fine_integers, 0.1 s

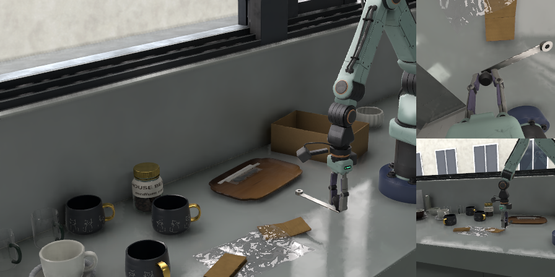R 310 47 78, 0 0 -100, -14 -99 0, 24. Camera 1290 1015 731, -52 -78 -35, -83 56 -3
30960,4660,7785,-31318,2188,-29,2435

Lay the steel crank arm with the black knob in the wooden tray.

31267,794,8275,-30961,5195,50,2065
